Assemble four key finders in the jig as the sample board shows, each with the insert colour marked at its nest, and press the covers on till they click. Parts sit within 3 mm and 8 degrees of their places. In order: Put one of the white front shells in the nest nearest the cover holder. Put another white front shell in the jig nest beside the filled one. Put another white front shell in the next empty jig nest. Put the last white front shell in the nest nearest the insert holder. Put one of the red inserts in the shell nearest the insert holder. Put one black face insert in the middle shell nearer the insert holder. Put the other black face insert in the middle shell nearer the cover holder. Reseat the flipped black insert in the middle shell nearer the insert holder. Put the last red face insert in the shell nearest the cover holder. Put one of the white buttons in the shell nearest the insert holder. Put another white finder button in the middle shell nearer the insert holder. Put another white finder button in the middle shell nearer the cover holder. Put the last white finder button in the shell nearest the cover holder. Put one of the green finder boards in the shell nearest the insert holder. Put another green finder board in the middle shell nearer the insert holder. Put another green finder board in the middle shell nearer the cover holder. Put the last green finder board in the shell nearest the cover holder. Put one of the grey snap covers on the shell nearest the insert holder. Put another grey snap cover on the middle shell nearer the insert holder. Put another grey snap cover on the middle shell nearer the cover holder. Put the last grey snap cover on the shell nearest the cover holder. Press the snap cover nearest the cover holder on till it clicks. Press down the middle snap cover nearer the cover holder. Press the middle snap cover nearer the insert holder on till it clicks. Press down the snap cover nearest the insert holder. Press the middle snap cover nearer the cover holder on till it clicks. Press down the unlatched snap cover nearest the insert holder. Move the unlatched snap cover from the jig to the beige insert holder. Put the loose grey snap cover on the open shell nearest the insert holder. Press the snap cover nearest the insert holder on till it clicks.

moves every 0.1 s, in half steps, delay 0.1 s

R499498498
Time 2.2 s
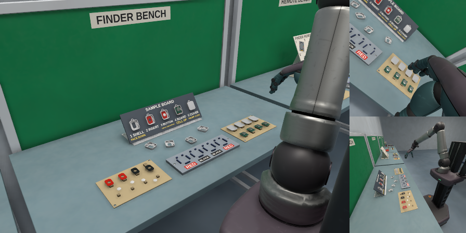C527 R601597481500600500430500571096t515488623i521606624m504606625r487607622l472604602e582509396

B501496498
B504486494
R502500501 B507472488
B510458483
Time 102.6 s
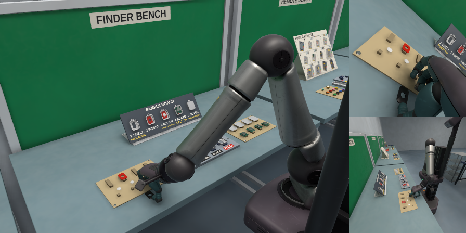C527 R476655420490599514441483579034t515513610i515581611m506544574r490540566l479539559e555542410

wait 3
R500500502
R497500504t499500501
R497500506
R497500508
hold
hold
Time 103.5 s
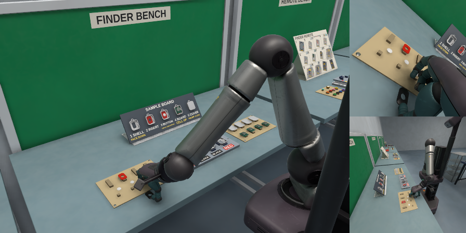C527 R475655420490599514441483579035t514513610i515581611m506544574r490540566l479539559e555543410

hold
Rt501501500
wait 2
R499502504
R499500506
hold
Rt501502500
Rt501502499
Rt501503499
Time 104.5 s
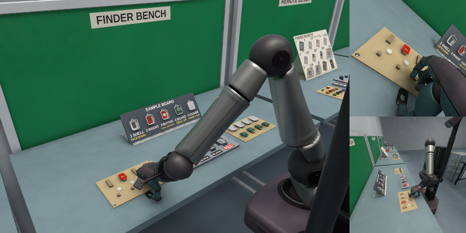C527 R475655420490599513441483579036t515512611i515581611m506544574r490540566l479539559e555542410

hold
hold
hold
R499496504t501503499
R499494504t501504499
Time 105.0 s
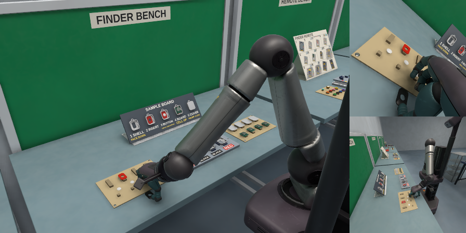C527 R475655420490599513441483579035t515512610i515581611m506544574r490540566l479539559e555543410

R499492504
R499488504
R499486506
R499484506
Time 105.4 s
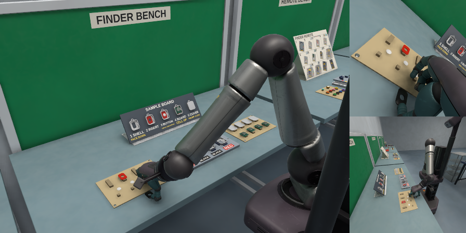C527 R475654420490599514441483579035t516512610i515581611m506544574r490540566l479539559e556542410

R497482508t499504499
Rt499505498
hold
hold
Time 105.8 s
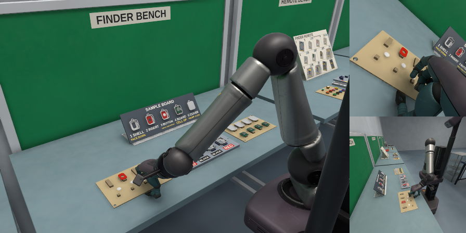C527 R474651421490599514441483579035t515513610i515581611m506544574r490540566l479539559e557542410

hold
Rt500502500
R501500504
hold
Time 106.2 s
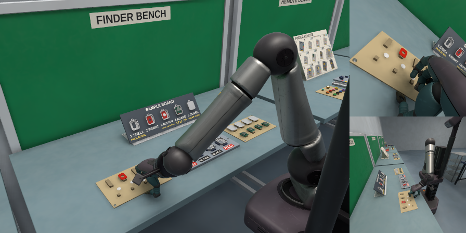C527 R474651421490599514441483579033t515514609i515581611m506544574r490540566l479539559e558541410

Rt499501501
R501500504
R499496506
R499492508t500502501
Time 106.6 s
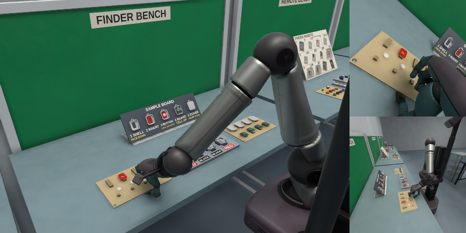C527 R474651421490599514441483579034t515513610i515581611m506544574r490540566l479539559e558541410

R496488510t500502501
R496486512
R494486513
R492486513
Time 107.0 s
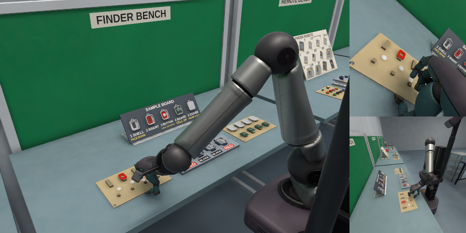C527 R474649422490599514441483579035t515513610i515581611m506544574r490540566l479539559e558541411

R494490511
hold
hold
Rt501500500
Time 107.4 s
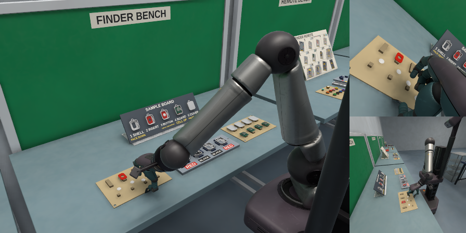C527 R473648424490599514441483579033t515514611i515581611m506544574r490540566l479539559e559541411

Rt500499500
Rt500498500
hold
hold
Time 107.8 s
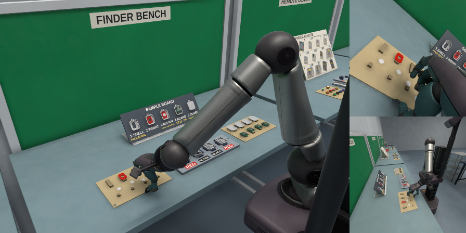C527 R472648424490599514441483579034t515513611i515581611m506544574r490540566l479539559e559541411

hold
hold
R499498504
R497498508
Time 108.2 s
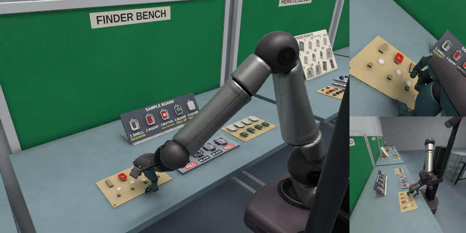C527 R473648424490599514441483579034t515513611i515581611m506544574r490540566l479539559e559541411

R494496511
R492496513
R492496513
R492498511
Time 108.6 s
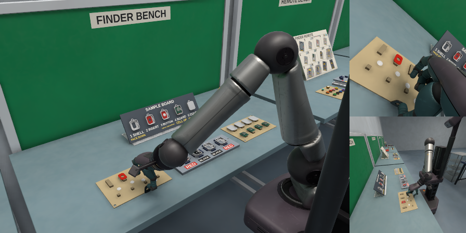C527 R471648425490599514441483579034t515513611i515581611m506544574r490540566l479539559e559541411

R494498511
R494498511
R494500511
R494500509
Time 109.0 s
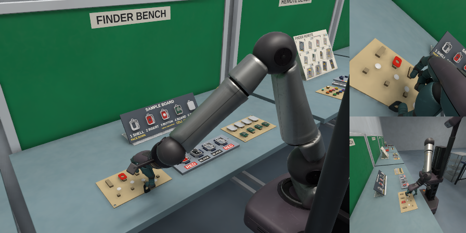C527 R470648427490599514441483579034t515513611i515581611m506544574r490540566l479539559e558541412

R495500507
R497498508
hold
hold
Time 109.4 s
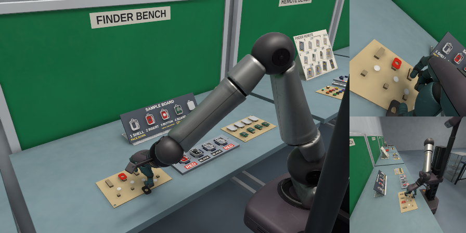C527 R469648428490599514441483579034t515513611i515581611m506544574r490540566l479539559e557542412

hold
hold
R502498500500496500500
R502496500500492498500t501505496i501494496
R502494500500480498500t500504499i500499500
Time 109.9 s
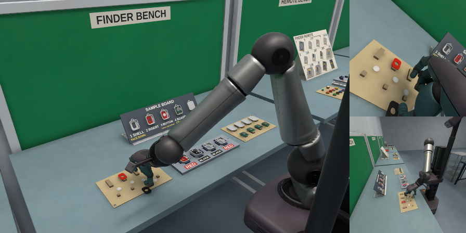C527 R469648429490599514441483579034t515513610i515581611m506544574r490540566l479539559e557542413

R502492500501466496500i500497500m500500498r500500499l500500499
R502490500499454496500t501503498i501498498m499500500r501500500l500500501
R504488501499448494500i501497497m500500501r501500500l500500501
R505490497499446494500m500500501r500500501
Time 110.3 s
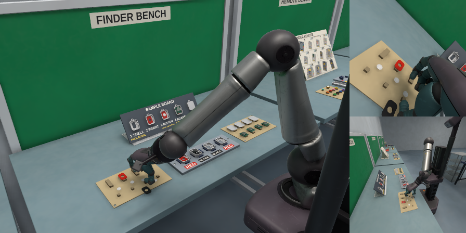C527 R469647429490599512427484567027t516518608i516576609m506544573r490540566l479539560e560540414

R507496493499446494500t500501499i500499499
R510500489499446494500t500502499i500497499m500500499r499500499l500500499
R512504488499446494500t500503500i500496500m500499500r499500500
R512506486499448494500t500501500i500498500m500499500r500500499
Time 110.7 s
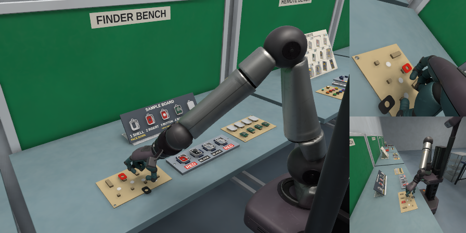C527 R469646428491599509411488543023t516520606i517573607m506544574r490540566l479539560e565539416

R512508486499448494500t500503499i500497499m500500498r500500498l500500498
R513510484499448494500t500498500i500499500m500501500r501500500l501500500
R514512486499446494500t500501500i500496500m500500499r500500499l501500499
R512512486499446496500i500500501m500500501r500500501l500500501
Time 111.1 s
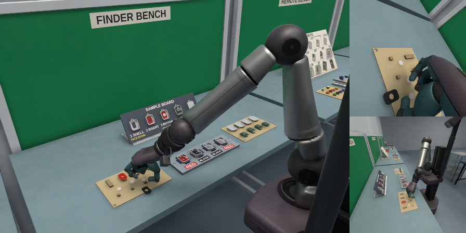C527 R471648425493600506402492516020t516522606i517571607m506544573r490540565l479539559e568539421

R510512489499446496500t500504500i500497500m500500499r500500499l500500499
R507510491499446496500t501500500i500502500m500500501r500500501l500500501
R507508493497446495500
R505504495497446495500
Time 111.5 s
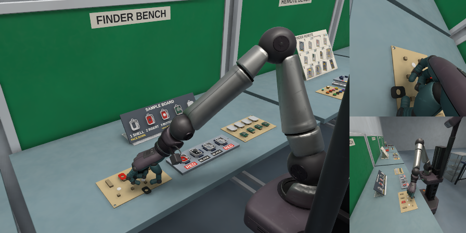C527 R473651423495600503401496488018t517524606i517570607m506543573r490540565l479539559e569543439

R503504496497446495500
R503502496499446496500
R502504498499446496500
R502502500499450496500
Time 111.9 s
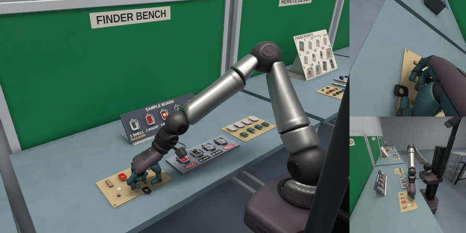C527 R473652422497600501408498460020t517523606i517571607m506543574r490540566l479539560e571558464

R502504500499456496500
Re491568547
R502500498500484498500
hold
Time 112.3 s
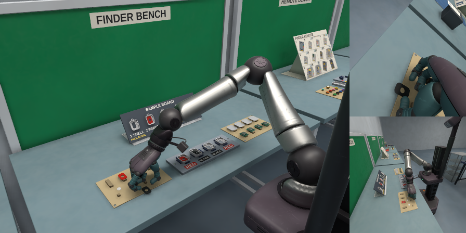C527 R473653422499600500419500441020t517523606i517571607m506543574r490540566l479539560e570573477

hold
hold
hold
R500510498t500501500i500499500
R500520498500498500500t499503499i500497499m500500498r500500499l500500499
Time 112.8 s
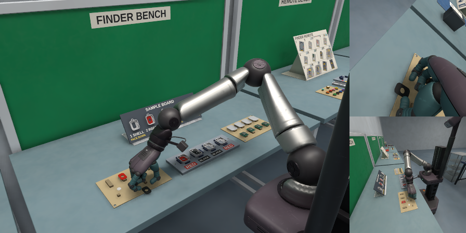C527 R473652422500600500420500439020t517523606i517571607m506543574r490540566l479539560e569575479

R500524498t500501500i500499500m500500501r500500501l501500500
R500522498t500503500i500497500m500500499r500500499l500500499
Rt500500501i500500501m500500501r500500501l500500501
Rt500502500i500497500m500500499r500500499l500500499
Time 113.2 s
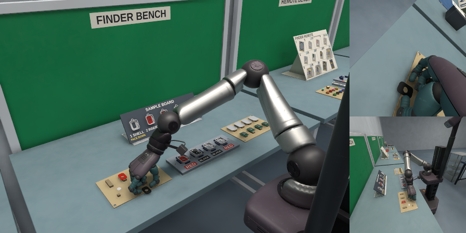C527 R473656422500600500421500439016t517525606i517569607m506543574r490540565l479539559e568577479

Rt500499500i500499500m500500501r500500501l500500501
Rt500503499i500497499m500500499r500501499l500500499
Rt500504499i500496499m500500497r500500497l501500497
Rl501501497
Rt500503500i500497500m500500497r500500497
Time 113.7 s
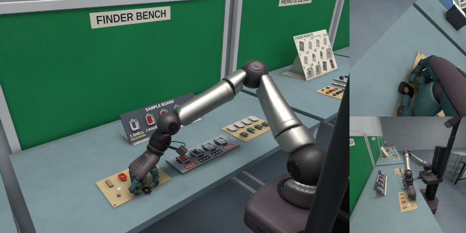C527 R473657422500600500421500439012t517527605i518566606m506543572r490540564l479539558e568577479

Rt500503500i500497500m500500497r500500497l501500498
Rt501503500m500500497l500500498
Rt501503499i501496499m500500497r500500497l500500498
Rt501504499m500500497r500500497l500500498
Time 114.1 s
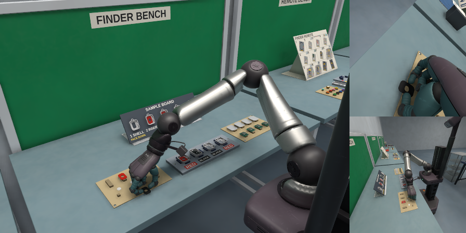C527 R473656422500600500421500439009t517530606i518564607m506543568r490540561l479539555e568577479

Ri501495499m500500497l500501498
Rm500500497r500501498l500501498
R502496500m500501498
R504484501
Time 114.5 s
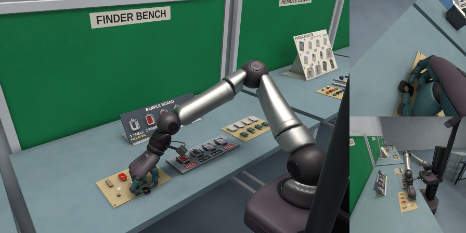C527 R473656422500600500421500439009t518530606i518564607m506543565r491540558l479540553e568577479

R509468506m500501499r499501499l500501499
R527452524
R551442549
R577446577r500501499
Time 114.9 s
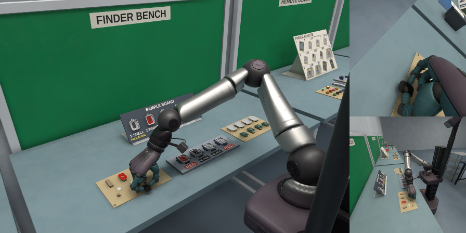C527 R474653423500600500421500439009t518530607i518563608m506545563r490541557l478541551e570575479

R595452594500502500500e629512530
R603466603
R609474606
R611482606
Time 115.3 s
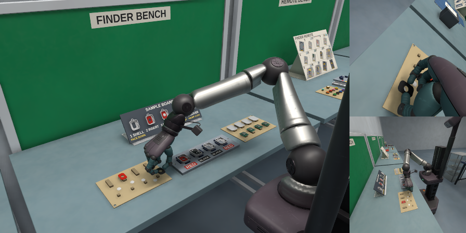C527 R486645436500600500420500439009t518530607i518563608m506545563r490542556l478542551e589576483

R611486608
R610492608e632546498
R610496610500502498500e625550493
R610502610
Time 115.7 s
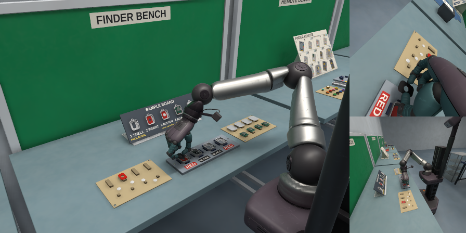C527 R503643453499600500420500440009t518530607i518563608m506545563r490542556l478542551e611581484

R609506608
R604512601
R595518592
R576522573500500500500
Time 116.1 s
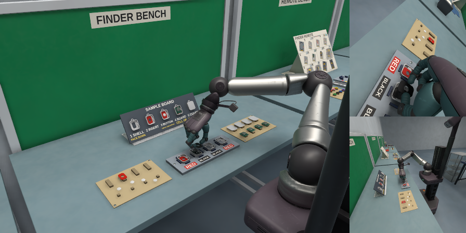C527 R520644470500600500420500440009t518530607i518563608m506545563r490542556l478542551e628589482

R553524551
R530518527
hold
R506504503
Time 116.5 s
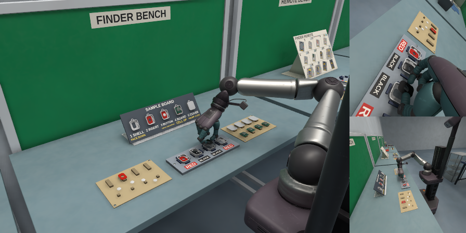C527 R530647480499600500420499440009t518530607i518563608m506545563r490542556l478542551e637594479

hold
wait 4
R498498498
hold
hold
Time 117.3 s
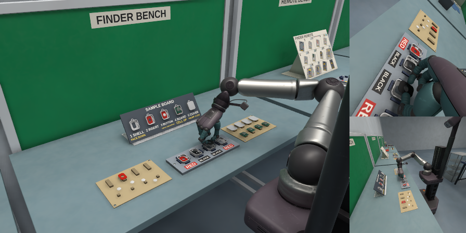C527 R531648480500600500420500440009t518530607i518563608m506545563r490542556l478542551e637594479

Rt499504498r500501500
hold
hold
R498510498e499510504
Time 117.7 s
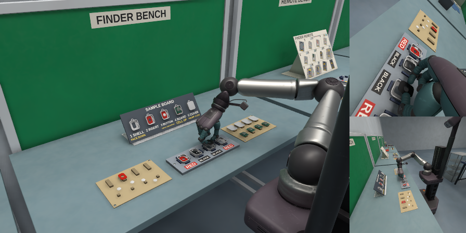C527 R531648480500600500420500440009t517530607i518563608m506545563r490543556l478542551e637594479

R498520498e497512506
R498524498e497516508
R500520498t500503498i500497498
R500512498t500501499i500499499
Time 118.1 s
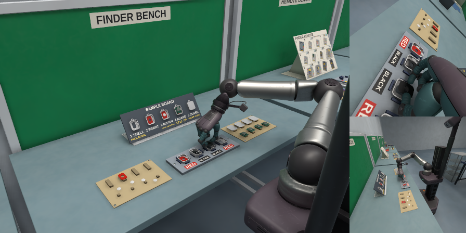C527 R531650480500600500420500440009t517530607i518563608m506545563r490543556l478542551e637595480

Rt500499500i500501500
R500502498t500496501i500503500
hold
Rt500497500i500503500m500499504r500498503l500499501
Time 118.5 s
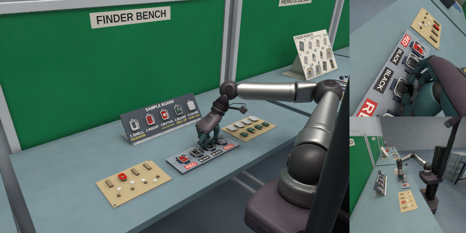C527 R531652480500600500420500440011t517529607i518565608m506545563r490543556l478542551e637596480

Rt500499499m500499507r500497504l501497503
hold
Ri499500500m500500505r500498503l500499504
Rm500500504r500500502l500500503
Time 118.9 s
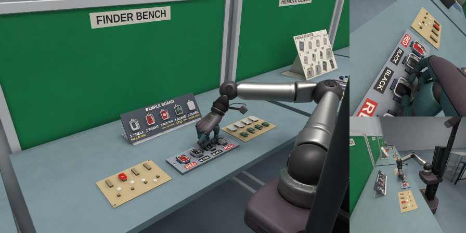C527 R531652480500600500420500440015t517526606i518567608m506543569r490540560l479539554e637596480

Rr500500502
Rm500500502r500500502l501500502
Rr500500502
R500498498r500500502l500500502
R498488498r500500502
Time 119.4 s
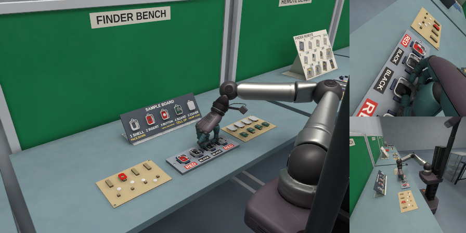C527 R531652480500600500420500440015t517526606i517567608m506543573r490540563l479539558e637596480

R495478493t499494500i499506500m500500501
R475472478t499490501i499510500r500501502l500500501
R456474461t499491501
R438482446
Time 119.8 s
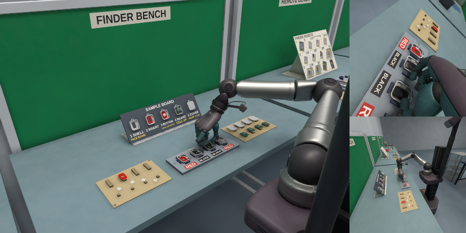C527 R529649479500600500420500440025t516519607i516575608m506543574r490540566l478539559e636595480

R432492441e440476519
R442500446500500500500e447484518
R456504459e459492514
R475504476
